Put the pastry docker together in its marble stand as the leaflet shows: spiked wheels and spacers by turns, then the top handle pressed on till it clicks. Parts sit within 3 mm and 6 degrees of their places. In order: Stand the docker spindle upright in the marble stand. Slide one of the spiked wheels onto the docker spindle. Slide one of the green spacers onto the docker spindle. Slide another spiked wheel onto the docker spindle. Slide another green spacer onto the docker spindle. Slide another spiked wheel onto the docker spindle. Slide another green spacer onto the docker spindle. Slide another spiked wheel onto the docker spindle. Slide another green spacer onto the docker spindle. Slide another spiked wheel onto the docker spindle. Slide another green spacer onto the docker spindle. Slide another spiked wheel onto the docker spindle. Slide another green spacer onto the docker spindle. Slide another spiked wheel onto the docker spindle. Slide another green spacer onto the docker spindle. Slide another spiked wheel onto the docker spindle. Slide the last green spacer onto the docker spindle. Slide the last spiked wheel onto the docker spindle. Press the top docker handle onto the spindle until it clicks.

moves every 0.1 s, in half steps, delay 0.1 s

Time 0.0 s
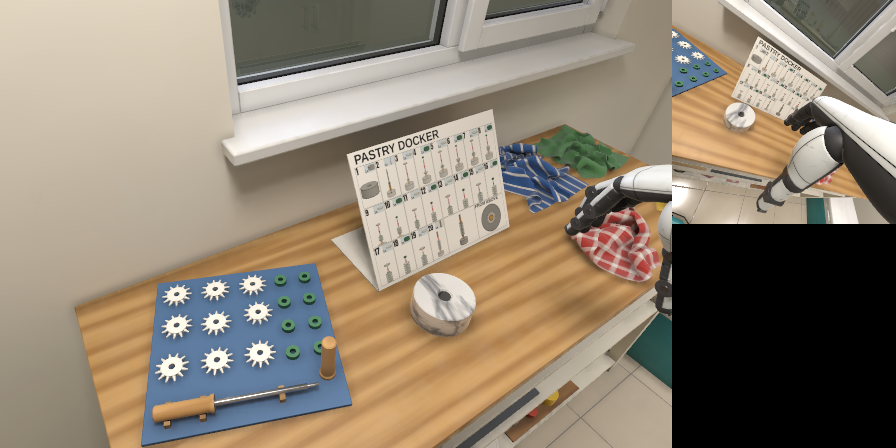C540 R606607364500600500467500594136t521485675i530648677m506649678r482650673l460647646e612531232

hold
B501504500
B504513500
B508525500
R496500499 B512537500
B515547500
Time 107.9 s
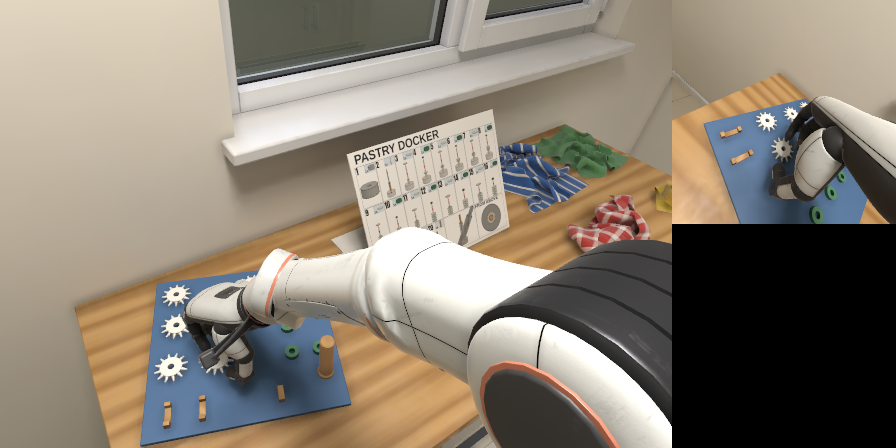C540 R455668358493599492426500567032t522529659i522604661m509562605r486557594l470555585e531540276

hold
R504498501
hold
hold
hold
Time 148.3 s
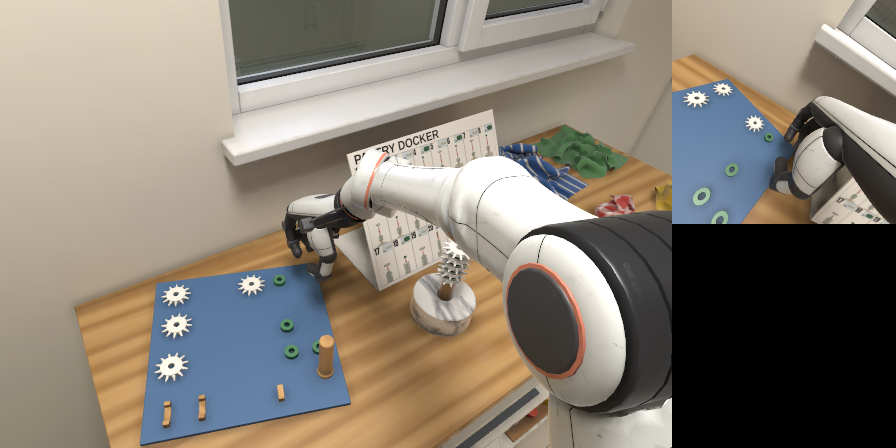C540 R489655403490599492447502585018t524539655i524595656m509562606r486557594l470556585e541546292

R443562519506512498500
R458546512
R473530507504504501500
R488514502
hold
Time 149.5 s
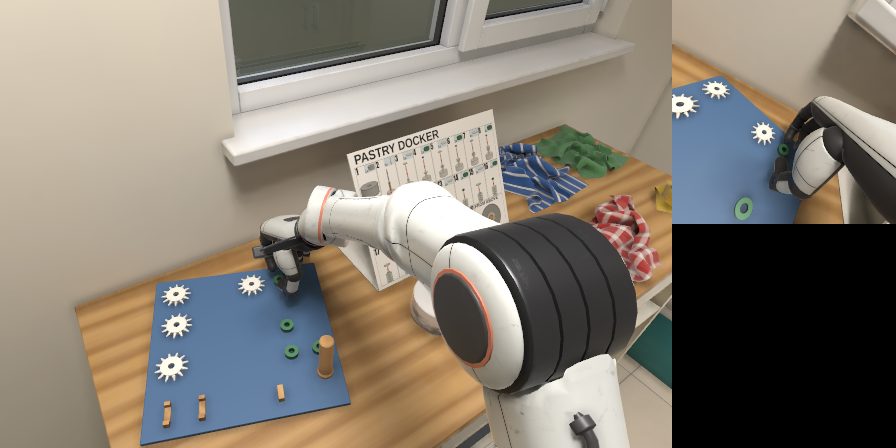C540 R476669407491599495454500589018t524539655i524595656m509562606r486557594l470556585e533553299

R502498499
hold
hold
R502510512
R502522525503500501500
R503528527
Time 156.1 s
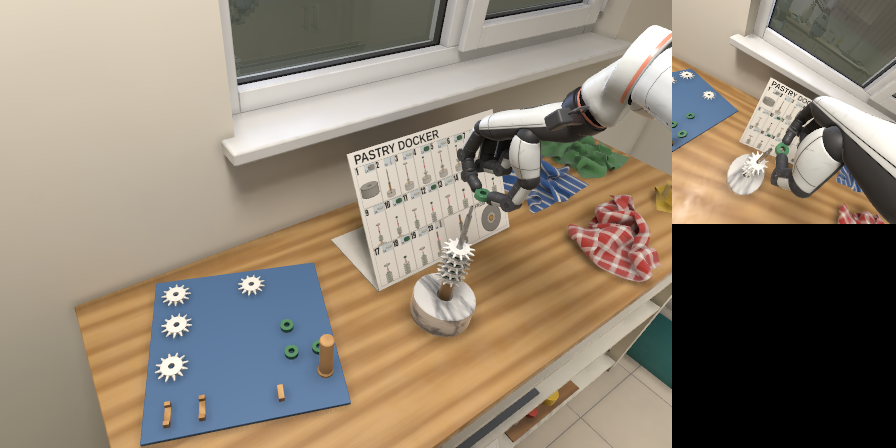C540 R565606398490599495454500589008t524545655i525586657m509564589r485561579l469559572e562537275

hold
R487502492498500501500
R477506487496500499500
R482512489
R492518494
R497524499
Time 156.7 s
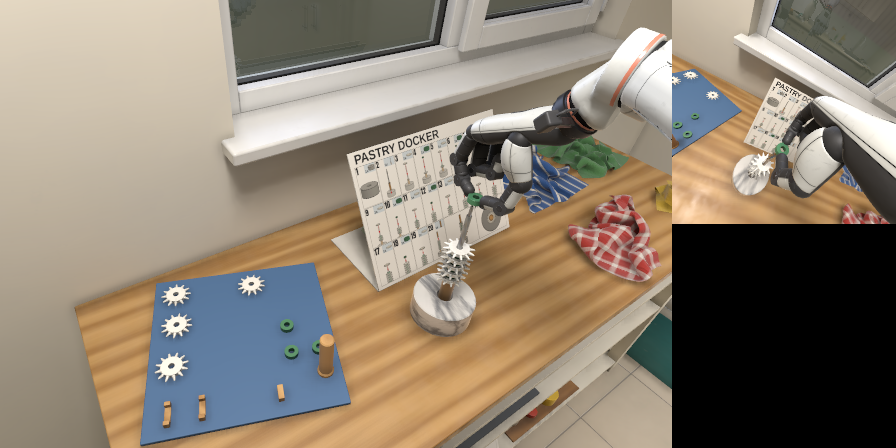C540 R562607396490599493454502589008t524545655i525586657m509564589r485561579l469559572e561537274

R499524498
R501524497
R501518497
R499512498
hold
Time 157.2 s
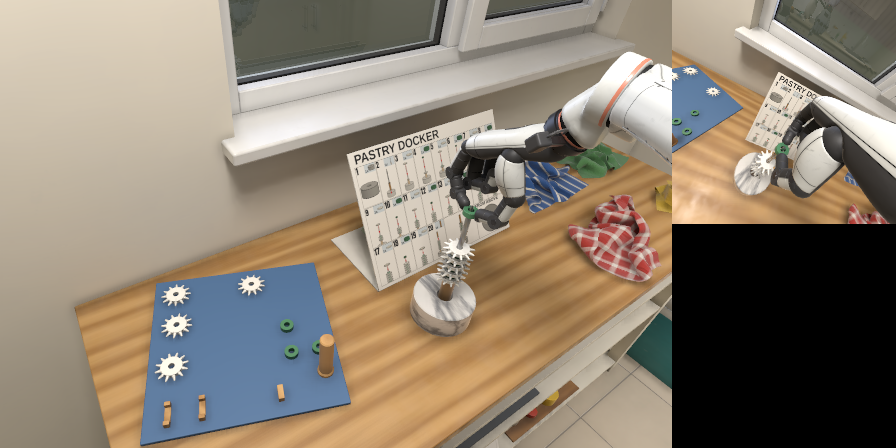C540 R562614396490599493454502589008t524545655i525586657m509564589r485561579l469559572e561537275

hold
hold
hold
R501518497501500502500
R501542497499500503500
R501562497497500505500
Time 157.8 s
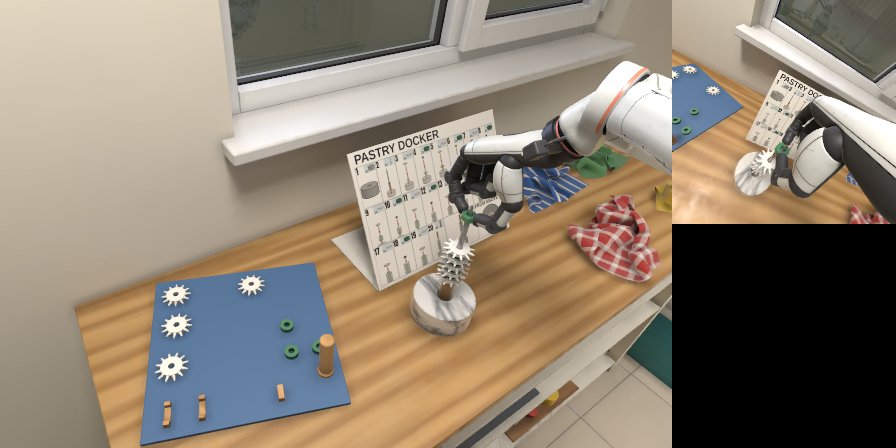C540 R562618396489599493454502589008t524545655i525586657m509564589r485561579l469559572e561537275

R501566497499500504500
R501556496499500503500
R499536496t501504499i500497499
R499516498t500501500i500499500
Rt500499500i500501500
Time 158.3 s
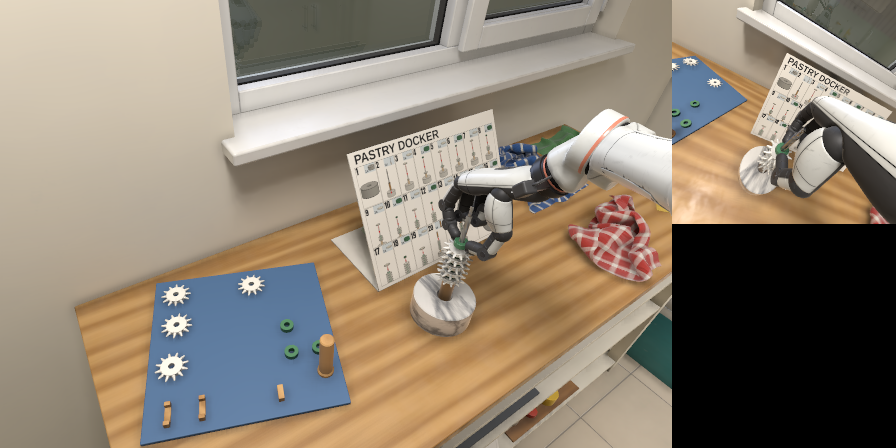C540 R561632396487599491454502589009t525545655i525586657m509564589r485561579l469559572e563539279

Rt500498500i500501500
Rt500498500i500502500
Rt500498500i500502500
Rt499495499i499507499m500499502r500499502l500499502
Ri499507499m500499508
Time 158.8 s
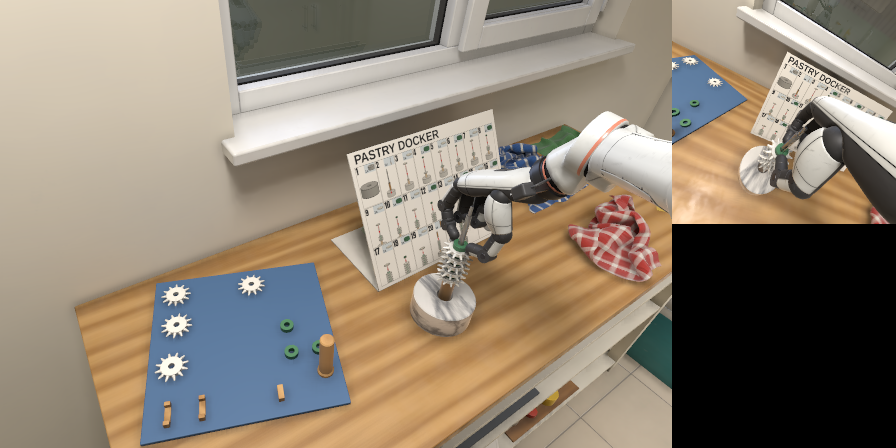C540 R562632396487599491454502589013t524542655i525589657m509564589r485561579l469559572e563539279

Rt500496500m500497510r500497509l500499506
Rm500498510r500498506l502497509
Rm500500508r501496507
Rr501498505l501500504
Rm500501503l500500503
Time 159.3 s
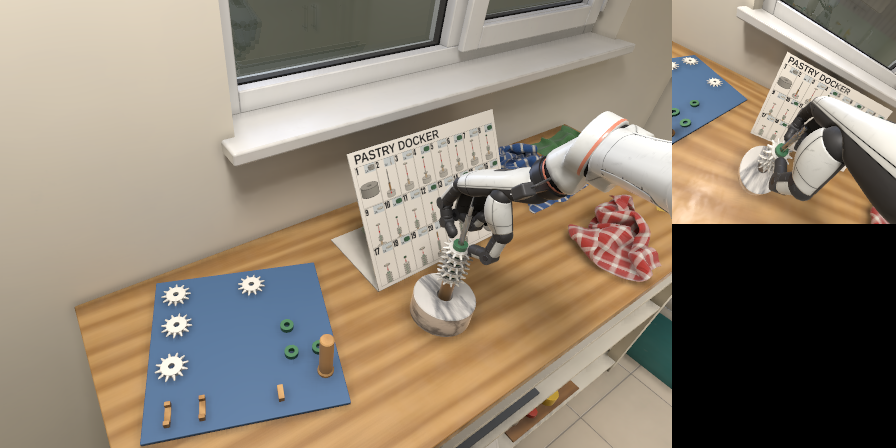C540 R562632396487599491454502589020t524537655i524595656m509562604r486556589l470556582e563539279

Rr500500503
Rm500500501r499501502
Rr499501502l501499501
hold
R502496499t499498500i499503500
R512486504t498492504i498508504
R525478511
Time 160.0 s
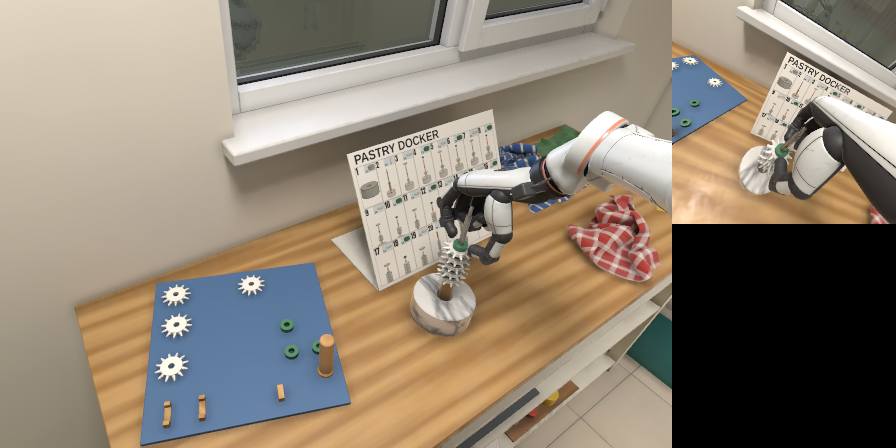C540 R562631396487599491454502589022t524536655i524597657m509562605r486557593l470555585e563539280

R537476515
R537482517501498502500
R512492511500494500500
R480498503500490500500
R442502490502484499500
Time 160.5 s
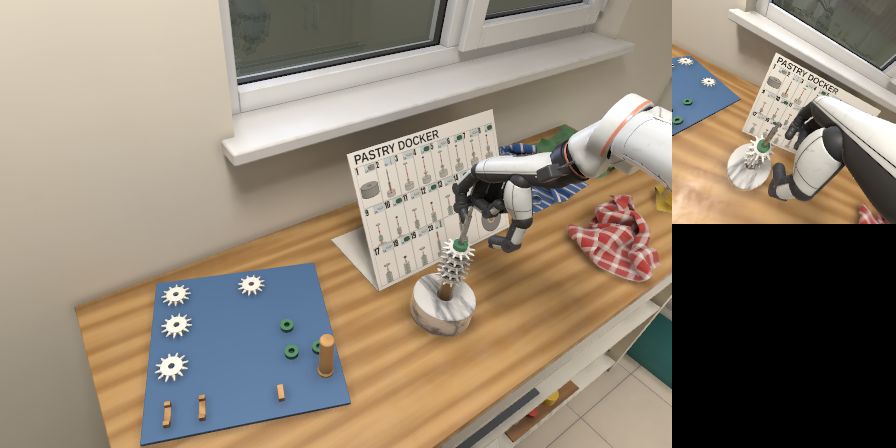C540 R569627400487599491452502588032t522529659i522603660m509562605r486557593l470555585e566542284

R418508481502480499500
R404510477502478499500
R399512477502476499500
R394510474502474499500
R399510475502476499500
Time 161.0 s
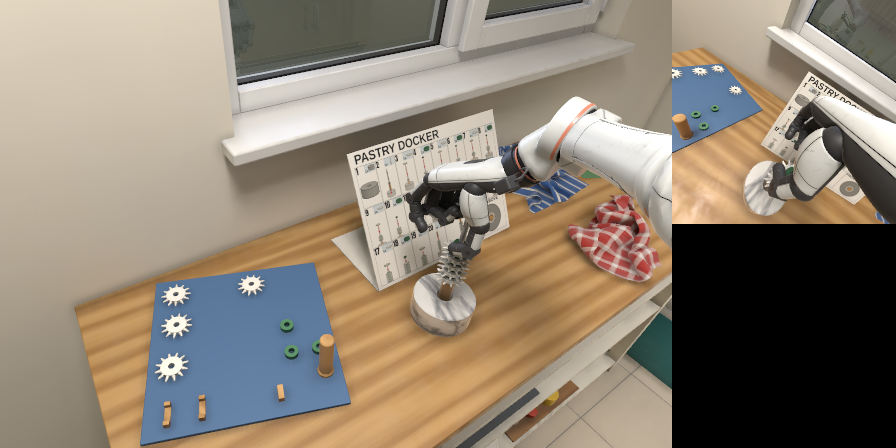C540 R547630396490599490436501577032t522529659i522603660m509562605r486557593l470555585e560540282

R399510477501476502500
R397512475501476502500
R398516477501478502500
R397518482503480501500
R400524491503486501500
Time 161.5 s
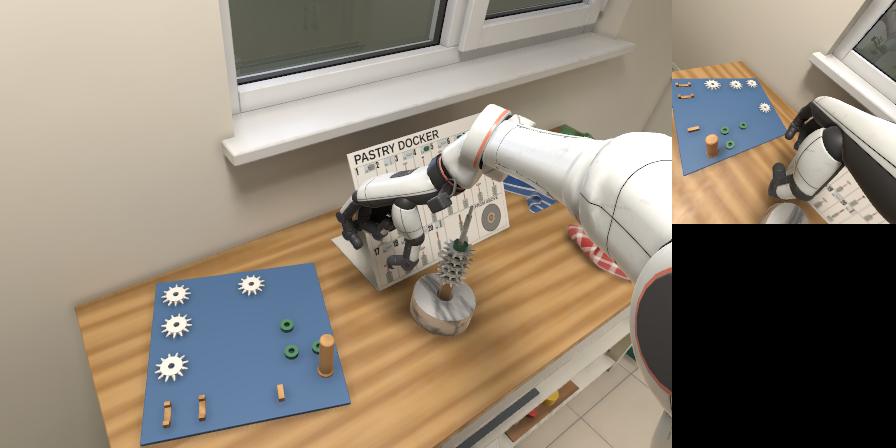C540 R519634389493599489420501560032t522529659i522603660m509562605r486557593l470555585e553540282

R401530499501494502500
R409538511501502502500
R412546521503508501500
R421552528503516501500
R425556535504522501500
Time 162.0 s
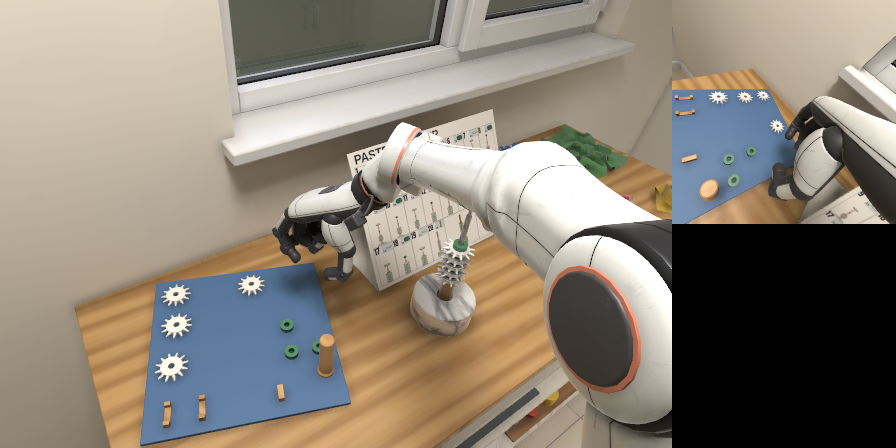C540 R492644391494599489418501557032t522529659i522603660m509562605r486557593l470555585e544544288

R427558541504524501500
R427560541504526501500
R432558535505522503500
R437556525505516503500
R454544515
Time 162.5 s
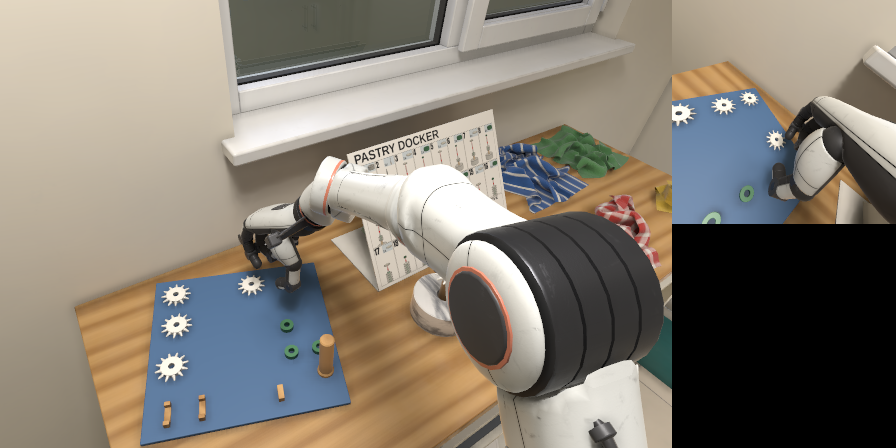C540 R471660401493599491431502572032t522529659i522603660m509562605r486557593l470555585e533553298

R469528508
R487512504
R498502501503502501500
hold
hold
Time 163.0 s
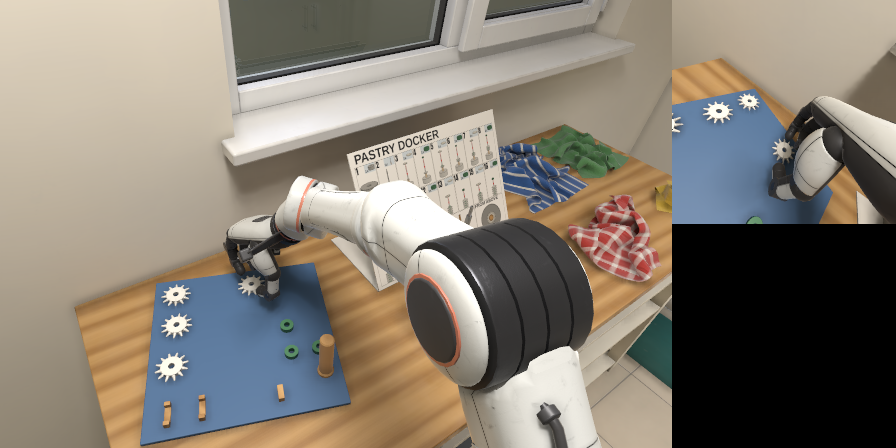C540 R463668403492599493433500574032t522529659i522603660m509562605r486557593l470555585e529557301

hold
hold
R504498501
hold
hold
hold
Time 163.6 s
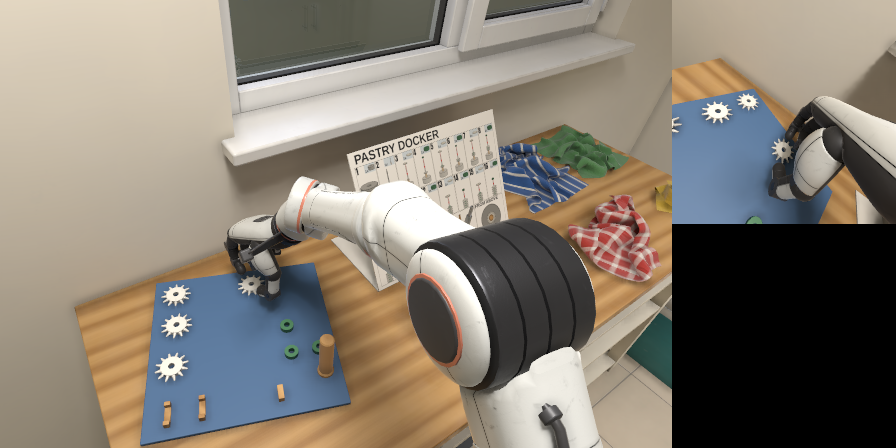C540 R463668403492599493433500575032t522529659i522603660m509562605r486557593l470555585e529557301

R500508513
R498520526
R497526528
R497524524
R500520513
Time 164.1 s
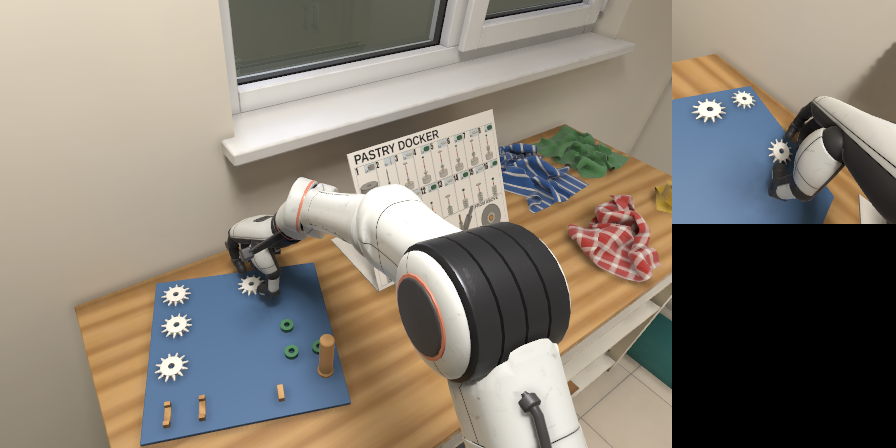C540 R462672408492599493433500575032t522529659i522603660m509562605r486557593l470555585e528562305

R501518504t501503496i501497496
R502514499t500504498i500498499
R501510497t501502497i501499497
Rt500501500i500499500
R501502497t500503500i500497499m500500497r500501498l500501498
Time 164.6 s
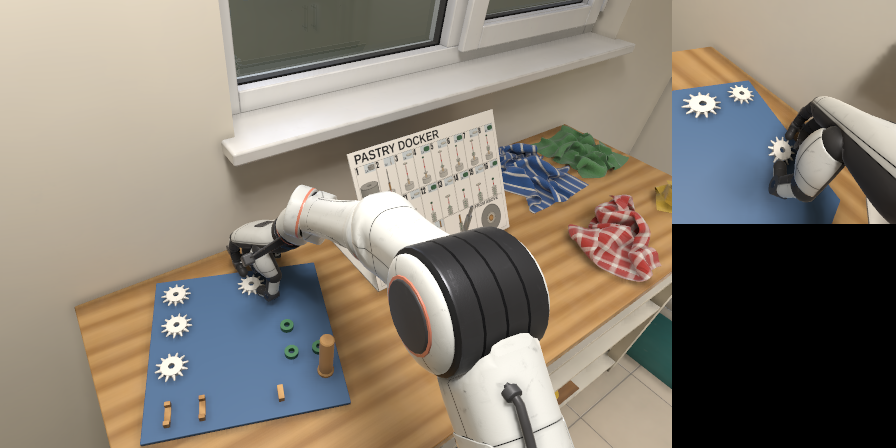C540 R462677410492599493433500575028t523532656i523601658m509562605r486557593l470555585e527565308

Rm500499495r500500496l501500496
Rt500503499r500500496l501500496
Ri500498499m500500495r500500496l501501496
Rt501504497i501496497m500500495r500500496l501501496
Rt501505498i501495498r500501496
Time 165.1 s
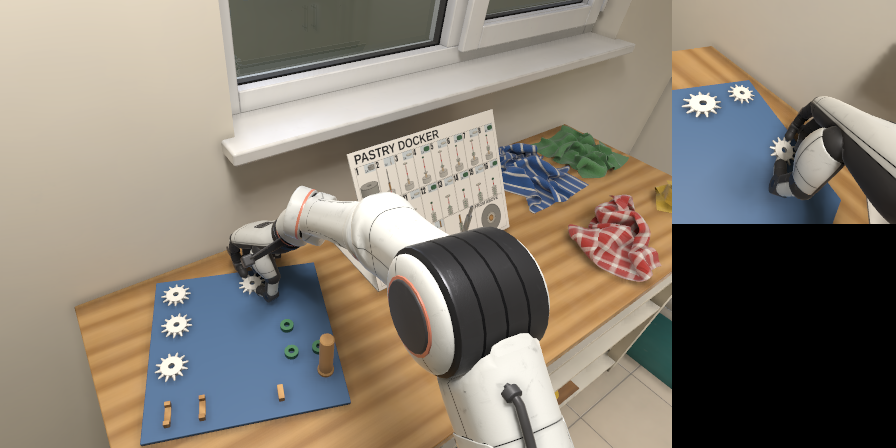C540 R462677409492599493433500575024t523534655i523599657m509561600r486557589l470556580e527565308

Rt501507498i501494498m500500496r500501496l500501497
Ri501494499m500500496r500501496l500501497
Rm500500496r500501496l500501497
R501496497m500501497l500501497
R502484499m500501497r499502498
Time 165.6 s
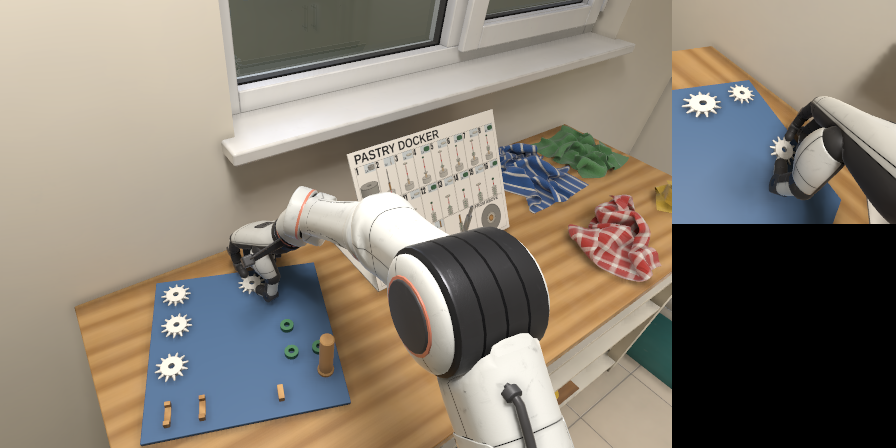C540 R462677409492599493433500575022t523536655i524597656m509561593r486558583l470558575e527565308

R506464498
R518438498500502500500t501505499i501496499m500502498r499502499l500501499
R534422495500504500500t501503499i500497499m500501501l501500500
R556422492500506500500i500496499m500500502r500501501l501500501
R577426489500508500500t500504499
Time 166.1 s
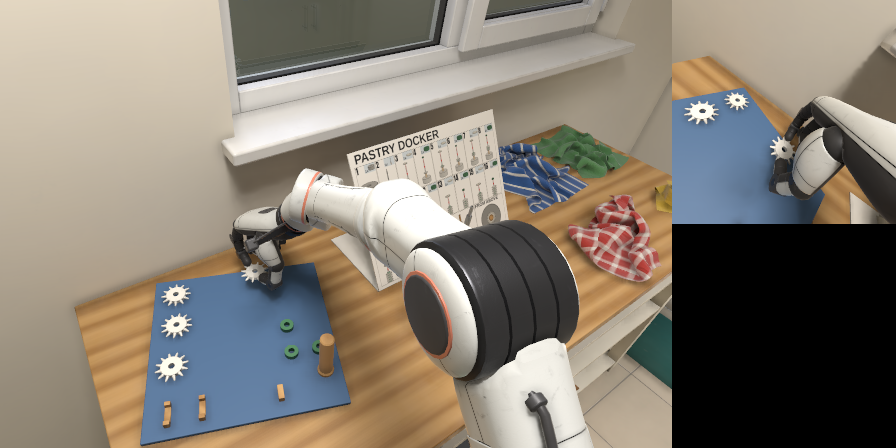C540 R466665409492599494435499576023t524536655i524597657m509564589r486560580l469559573e530559303

R587430490500510500500t501505498i501495498r500501500
R587430488498510501500t501506498i501494498m500501499r500501499l500500499
R585430489497510499500m500501498r500501498
R585432489497508499500t501507498
R587430488499508498500
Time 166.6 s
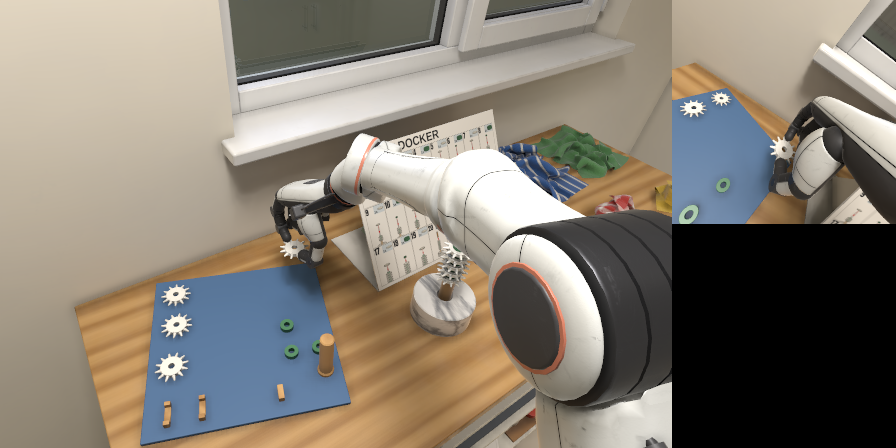C540 R488646407490599495442498582023t524536655i524597657m509564590r486561581l469559573e541547292

R587430488499510498500m500500499
R585430489497510499500
R585432489497510499500
R583432489498510501500
R583432489498510501500
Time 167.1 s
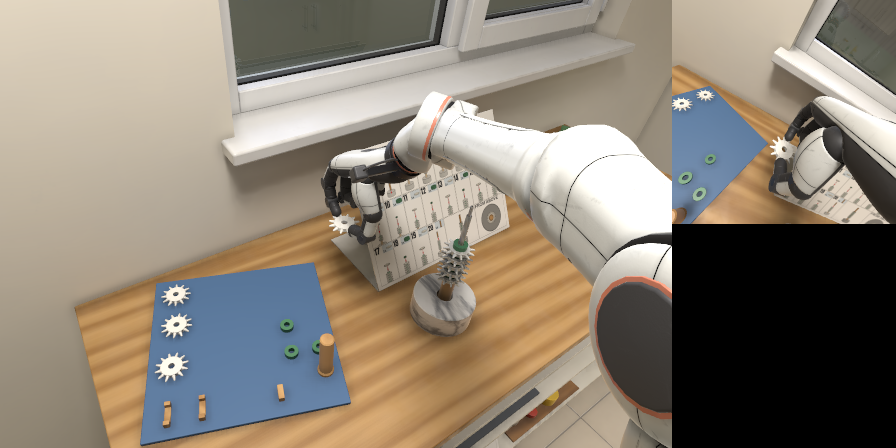C540 R511627404490599496450498587023t524536655i524597657m509564589r486561580l469559573e549539281

R585430491499510498500
R587432488499510498500
R589438487499508498500
R593444488499508498500
R599462488
